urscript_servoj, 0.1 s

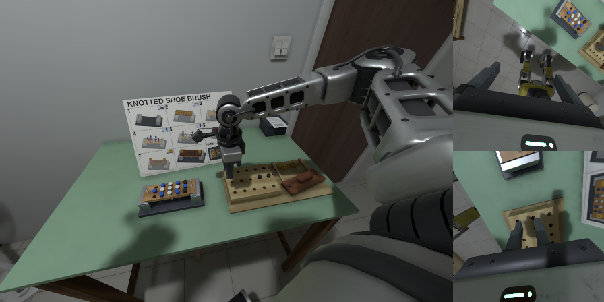R joints 110 53 -119 114 -84 73 -12, 401 -224 111, 0 1 -100, 94 -35 0, 25. L joints 153 40 -110 107 -39 100 -117, 304 156 407, 0 0 -100, 0 -100 0, 110. Torso joints 387. Base. Head -31 39. Camera 114 -44 471, 67 -40 -63, -52 -86 0
servoj([1.9242, 0.9200, -2.0770, 1.9983, -1.4655, 1.2782, -0.2076]) # right
rq_move(198) # right
servoj([2.6768, 0.7033, -1.9222, 1.8719, -0.6811, 1.7406, -2.0464]) # left
rq_move(0) # left
set_torso([0.387])
set_base([0.000, 0.000, 0.0000])
set_head([-0.5412, 0.6815])

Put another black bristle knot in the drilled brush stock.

servoj([1.9356, 1.0954, -2.1075, 2.0329, -1.5151, 1.3108, -0.3305]) # right
set_base([0.000, 0.000, -0.0001])
